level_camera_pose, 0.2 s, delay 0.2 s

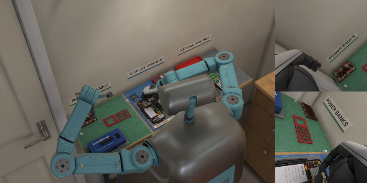R 6 1503 1273, -4 100 0, -95 -4 30, 2, tips 18 34 106, 19 57 108, 6 44 63. L -272 1228 1014, 0 100 0, 53 0 -85, 96, tips 15 12 123, 21 -106 124, 4 -106 125. Base. Camera 1551, -3 74 67, 100 4 0
R501876568496600500405496530002t500500500i500500500m500500500 L432807504500600500553500415096t500500500i500500500m500500500 B500500500

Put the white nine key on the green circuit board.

R524874580497600498401497511000t500504498i501495497m500500501
